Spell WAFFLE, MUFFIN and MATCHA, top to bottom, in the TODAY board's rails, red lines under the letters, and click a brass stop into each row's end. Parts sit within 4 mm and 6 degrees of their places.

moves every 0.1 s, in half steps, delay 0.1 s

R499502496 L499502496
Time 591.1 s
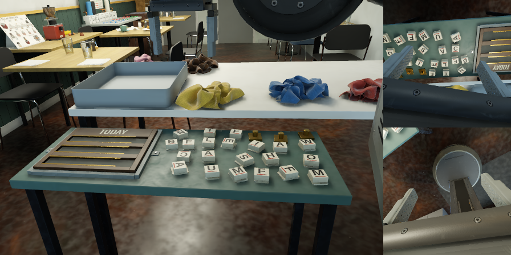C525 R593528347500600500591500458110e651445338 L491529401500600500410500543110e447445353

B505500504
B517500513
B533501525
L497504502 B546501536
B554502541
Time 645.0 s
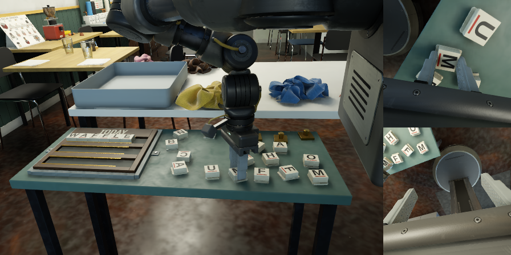C525 R590528382500600500597500475110e651446384 L521605406500600500472500596033e467508413

L492444503
L473436511502504499500
L451448521503508501500
L421470536504514502500e427466441
L399490546504518502500
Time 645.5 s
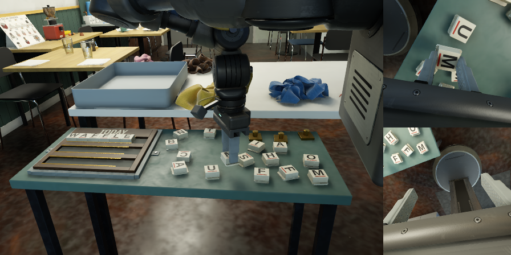C525 R590528381500600500597500475110e651446384 L514594409500600501475499597033e460501408

L381500553506520501500
L378500555506520501500
L376498556508522502500
L376498556508522502500
L376500556508522502500
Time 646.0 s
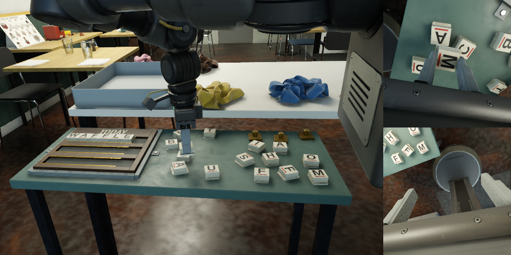C525 R590528381500600500597500475110e651447384 L485593422500600506492494600033e442498388

L379500557508522502500
L381502556506522501500
L386506552506520501500
L405514544506516501500
L431516534506512501500
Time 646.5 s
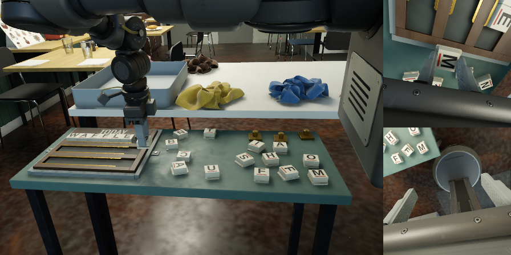C525 R590528381500600500597500475110e651447384 L456594435502599510510490599033e436499377

L462512518
L487504506503504501500
hold
hold
hold
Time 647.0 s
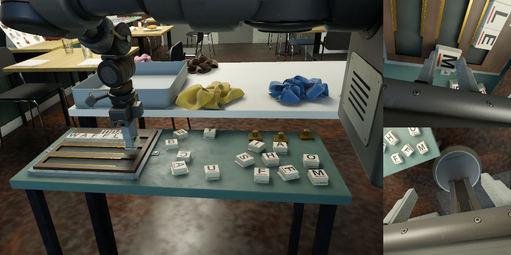C525 R590528381500600500597500475110e651447384 L449596438502599513515487598033e436500376

L501500502
L501502502
L500512500e501496509
L499522498
L500522500
L502516499
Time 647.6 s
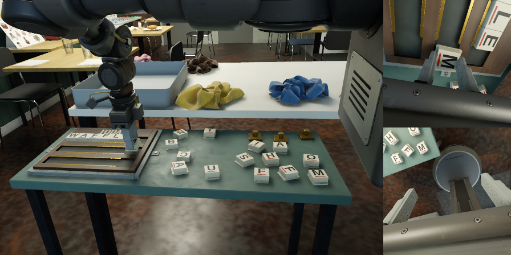C525 R590528381500600500597500475110e651446384 L449598438502599512514487598033e436499377

L501508497498500501500
L500504493496500501500
L499506496489500502500
L500508500485500503500
L498510501482500502500
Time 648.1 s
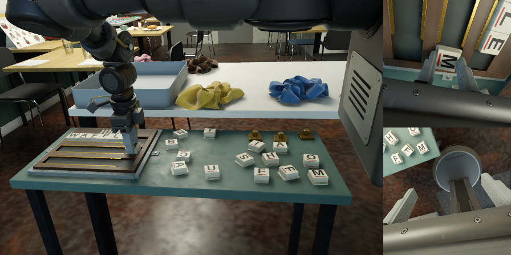C525 R590528381500600500597500475110e651446384 L449601437502600510514490598033e438500380

L495506503487500502500
L480502506
L461500507498500501500
L450500507
L451500506
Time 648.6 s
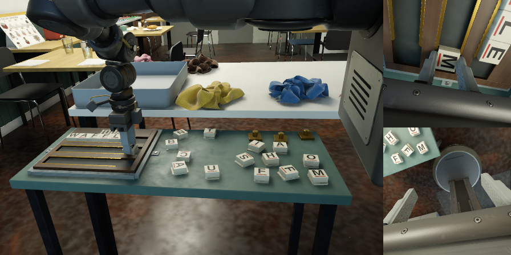C525 R590528381500600500597500475110e651446384 L444602439500600500515500599033e442501387

L469500504
hold
hold
hold
L500500500500500500511
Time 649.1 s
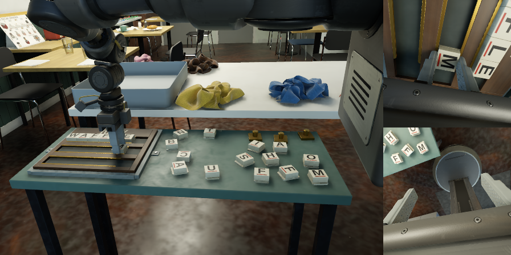C525 R590528381500600500597500475110e651446384 L439602439500600500515500599033e442501387

hold
hold
hold
L504486499
L506464498
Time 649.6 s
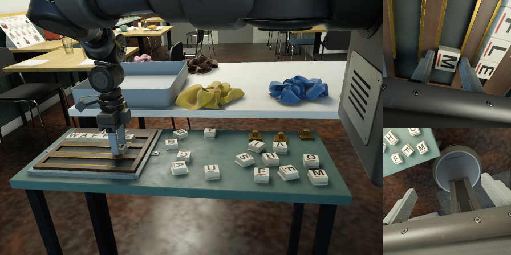C525 R590528382500600500597500475110e651446384 L439603439500600500515500599044e442501387

L517456493
L532468483500498500500
L559488473500494500500
L584498461500492500500
L603500453499492498500
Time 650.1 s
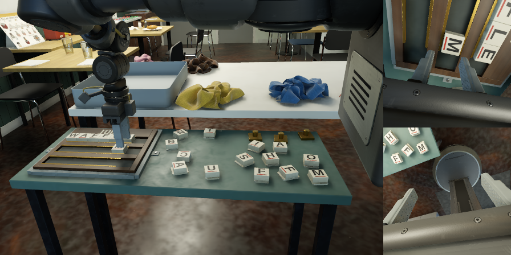C525 R590528381500600500597500475110e651447384 L445596436500600500513500599044e439499382

Re500500500 L610498448499492498500e498494497
L614498448499490498500
L615498449500490500500
L614500448499490498500
L613500449499490498500
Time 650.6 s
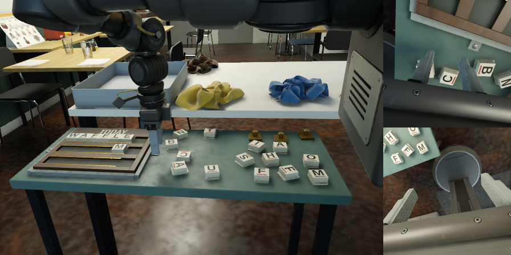C525 R590528381500600500597500475110e651447384 L471596425500600501505499600044e439498382

L610504448499490498500
L610508448500492500500e543504565
L598514456499492498500
L579520464497494499500
L549520477
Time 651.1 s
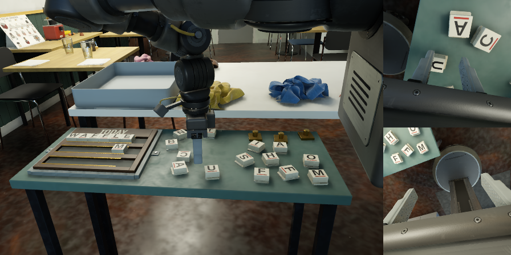C525 R590528381500600500597500475110e651447384 L498597412500600501498499600044e447499395

L522512490
hold
L500500500
hold
L500502500
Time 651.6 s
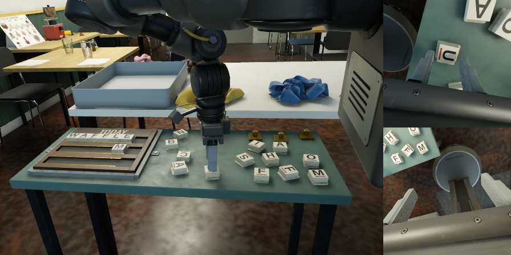C525 R590528381500600500597500475110e651447384 L504600409500600500496500600044e452501400

L500520500
L500536500500498500500
L500532500
L500516500502500499460
L500504500502500499460
